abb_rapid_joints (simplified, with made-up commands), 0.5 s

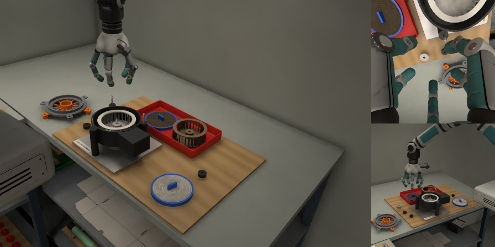R joints -23 46 85 0 49 -82, 624 241 195, 0 0 -100, -26 97 0, 73, tips 0 -51 147, 40 -13 147, 24 33 146, -24 33 147, -39 -13 147. Torso joints 849. Base. Camera -59 -485 652, 71 46 -53, 58 -81 7
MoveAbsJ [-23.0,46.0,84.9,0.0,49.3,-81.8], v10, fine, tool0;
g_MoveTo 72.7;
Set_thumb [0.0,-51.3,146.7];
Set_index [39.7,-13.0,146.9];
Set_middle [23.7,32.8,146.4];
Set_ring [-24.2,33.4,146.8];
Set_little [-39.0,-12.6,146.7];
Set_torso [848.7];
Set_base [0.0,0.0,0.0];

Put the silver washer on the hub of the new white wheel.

MoveAbsJ [-24.8,53.9,72.0,0.0,53.9,-87.0], v150, fine, tool0;
g_MoveTo 49.9;
Set_thumb [0.0,-38.8,145.7];
Set_index [28.9,-9.8,145.9];
Set_middle [18.3,25.2,145.4];
Set_ring [-17.7,24.6,145.9];
Set_little [-29.2,-9.6,145.8];
